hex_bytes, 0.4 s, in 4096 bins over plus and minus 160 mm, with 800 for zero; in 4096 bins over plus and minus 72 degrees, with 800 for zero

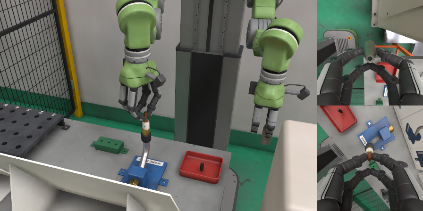R -50 439 655, 0 100 0, -75 0 -67, 4, tips 18 -11 146, 18 9 146, -18 5 145, -18 -5 145. L 274 500 664, 0 100 0, -32 0 -95, 19, tips 18 16 145, 18 -19 145, -18 -4 145, -18 5 145. Base. Camera 627, 0 54 84, 100 1 0

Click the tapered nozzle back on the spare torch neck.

8138427FA7FE7FE60CF177FD71586C8069558BA8009358AC8006CD8AC800800800800800800F7E800800800800800800800800800800800800800800800
